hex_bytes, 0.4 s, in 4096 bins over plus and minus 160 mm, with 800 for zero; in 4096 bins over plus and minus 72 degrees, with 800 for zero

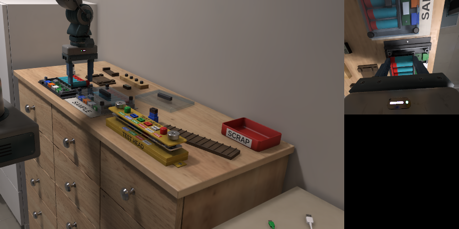R -294 390 1289, 0 100 0, -78 0 -62, 63. Base. Camera 1336, 3 36 93, 100 -7 0

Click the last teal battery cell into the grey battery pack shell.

80880B851800800800850800800800
